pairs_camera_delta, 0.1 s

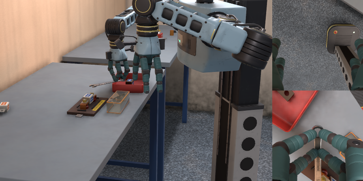R -73 -57 1947, 6 94 34, 57 24 -79, 2, tips 18 -9 129, 19 9 130, -19 6 130, -19 -6 130. L 30 -25 1283, 0 95 30, -24 -29 93, 112, tips 19 66 131, 19 -66 131, -19 -66 131, -19 66 131. Base. Camera 1466, 0 -95 -30

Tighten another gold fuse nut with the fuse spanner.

R: position x=-8 y=+1 z=-68 rotation rx=+0.0 ry=+15.8 rz=+4.9 grip=-2 thumb thumb_x=+0 thumb_y=+25 thumb_z=-16 index index_x=+0 index_y=-37 index_z=-29 middle middle_x=+0 middle_y=-36 middle_z=-29 ring ring_x=+0 ring_y=+37 ring_z=-31 | L: position x=+0 y=+0 z=+0 rotation rx=+0.0 ry=+0.0 rz=+0.0 | base forward=+0 left=+0 turn_left=+0.0
